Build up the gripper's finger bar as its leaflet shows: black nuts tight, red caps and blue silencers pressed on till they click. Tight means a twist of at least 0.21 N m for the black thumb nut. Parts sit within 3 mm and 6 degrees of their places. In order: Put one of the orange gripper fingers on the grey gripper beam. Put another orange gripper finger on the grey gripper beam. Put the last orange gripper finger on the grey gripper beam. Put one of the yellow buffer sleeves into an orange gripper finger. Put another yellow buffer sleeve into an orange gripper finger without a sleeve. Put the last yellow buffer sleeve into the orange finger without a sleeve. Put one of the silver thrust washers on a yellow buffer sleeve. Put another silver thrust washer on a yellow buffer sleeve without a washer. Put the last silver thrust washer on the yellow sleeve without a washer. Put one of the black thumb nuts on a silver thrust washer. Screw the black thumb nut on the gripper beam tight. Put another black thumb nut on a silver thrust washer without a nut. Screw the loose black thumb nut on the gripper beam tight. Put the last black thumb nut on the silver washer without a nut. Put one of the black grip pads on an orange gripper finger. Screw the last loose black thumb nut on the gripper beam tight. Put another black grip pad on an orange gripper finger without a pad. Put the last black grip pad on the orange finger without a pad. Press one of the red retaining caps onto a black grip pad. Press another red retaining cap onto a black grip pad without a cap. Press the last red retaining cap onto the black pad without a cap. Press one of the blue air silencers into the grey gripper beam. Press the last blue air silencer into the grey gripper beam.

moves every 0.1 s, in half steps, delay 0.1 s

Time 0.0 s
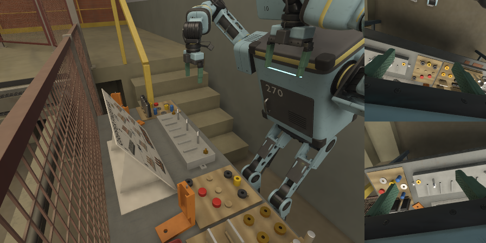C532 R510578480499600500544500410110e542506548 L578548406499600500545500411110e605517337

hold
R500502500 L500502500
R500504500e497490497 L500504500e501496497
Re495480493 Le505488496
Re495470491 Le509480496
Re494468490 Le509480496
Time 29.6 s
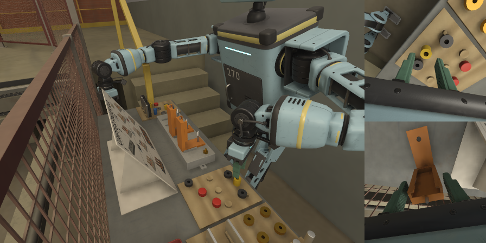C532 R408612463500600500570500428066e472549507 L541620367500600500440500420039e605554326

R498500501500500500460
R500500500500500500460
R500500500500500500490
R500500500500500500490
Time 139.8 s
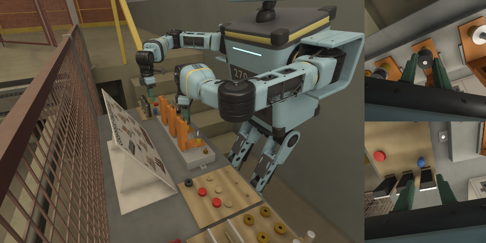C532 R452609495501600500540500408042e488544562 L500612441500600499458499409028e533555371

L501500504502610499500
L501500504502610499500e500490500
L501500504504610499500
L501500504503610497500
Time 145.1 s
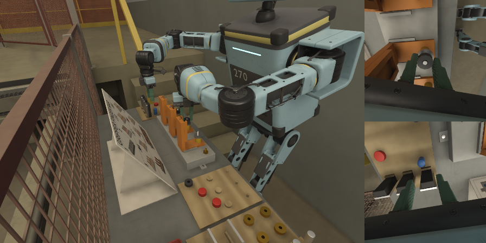C532 R452609495501600500540500408042e488543562 L500612441500600500600500505028e534561372

L502500499500618500500
L502500499500620500500e497484499
L502500499502620499500
L502500499502620499500
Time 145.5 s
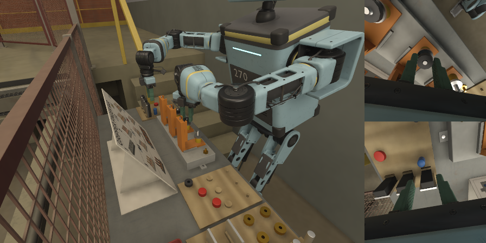C532 R452609495501600500540500408042e488543562 L500612441500600500568500427028e534559371

L500500500502620499500e497486499
L501500502502618499500
L501500502502618499500
L501500502502618499500
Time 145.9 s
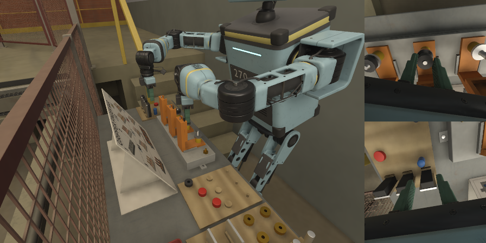C532 R452609495501600500540500408042e488544562 L500612441500600499486499401028e534556371

L501500502502620499500e500488500
L501500504502618499500
L501500504503618497500
L501500504503620497500
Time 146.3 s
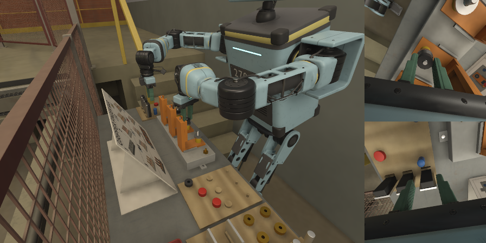C532 R452609495501600500540500408042e488543562 L500612441499600499414499448028e534554371

L501500504501620497500e498490501
L502500506501618497500
L504500505501618497500
L504500505501618497500
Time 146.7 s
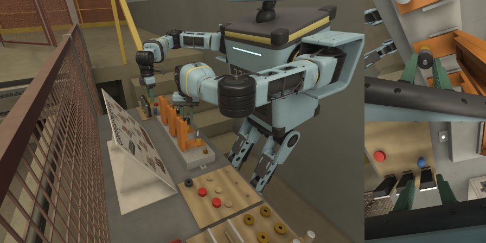C532 R452609495501600500540500408042e488543562 L500612441499600499406499534028e533553371

L504500505501618497500e499492503
L504500505500620496500
L506500504500620496500
L505500502501618497500e499494503
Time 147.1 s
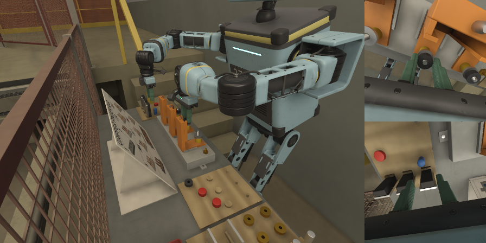C532 R452609495501600500540500408042e488543562 L500612441499600500467500595028e533552371

L505500502501618497500
L505500502501618497500
L505500502501618497500
L505500502501612497514e498492501
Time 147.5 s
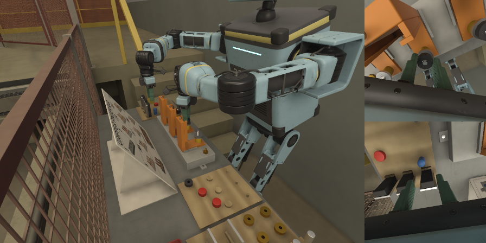C532 R452609495501600500540500408042e488543562 L500612441499600500552500585028e533551371

L504500500501570497509
hold
L500500500500504500500
L500500500500492500500
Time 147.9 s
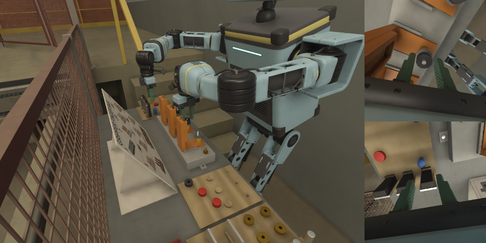C532 R452609495501600500540500408042e488543562 L500612441500600500583500556037e533550371

L500500500500450500500
L500500500500406500500
L500500500498386501500
L500500500498380501500e498500501
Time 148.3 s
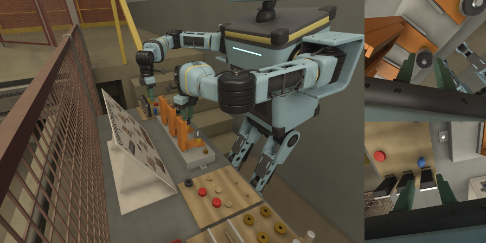C532 R452609495501600500540500408042e488543562 L500612441500600500549500587037e533551371

L500500500500380500500
L500500500500382500500
L500500500497382499500e501504502
L500500500497382499500
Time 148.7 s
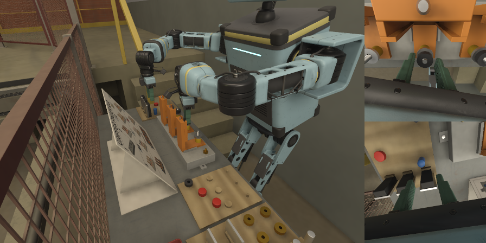C532 R452609495501600500540500408042e488543562 L500612441500600500463500593037e533552371

L500500500498380501500
L500502500500382500500e502504499
L500500500500382500500
L500500500498382501500
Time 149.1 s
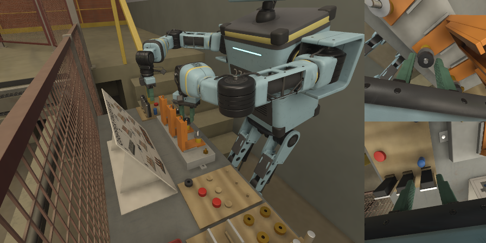C532 R452609495501600500540500408042e488543562 L500612441500600500404500530037e533553371

L500502500498382501500
L500500500500382500500e500506500
L500500500500380500500
L500500500500380500500
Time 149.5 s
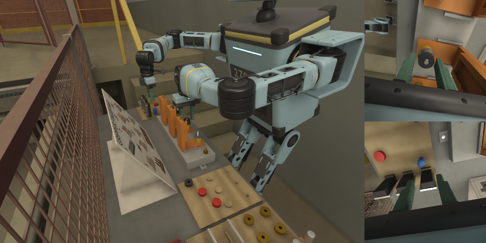C532 R452609495501600500540500408042e488543562 L500612441500600500417500444037e534555371

L500500500500382500500e500508500
L500500500497382499500
L500500500497382499500
L500500500500382500500e502508499
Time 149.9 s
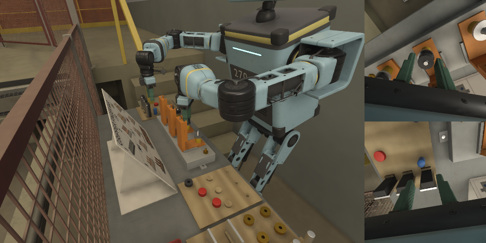C532 R452609495501600500540500408042e488543562 L500612441500600500491500400037e534557372

L502500499500382500500
L500500500498380501500
L500500500498380501500
L500500500500382500500e502510499
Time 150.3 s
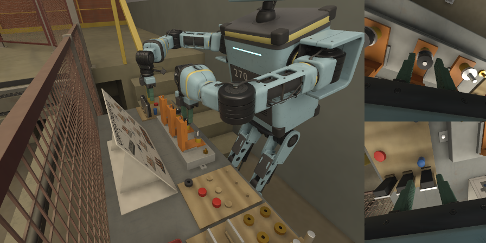C532 R452609495501600500540500408042e488543562 L500612441500600500572500430037e534560372

L500500500500382500500
L500500500498390501463
L500500500498430501500
L500500500500474500500
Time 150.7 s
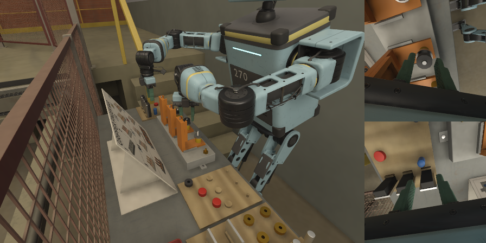C532 R452609495501600500540500408042e488543562 L500612441500600500600500505030e534562372

hold
hold
hold
L504500499499552498500
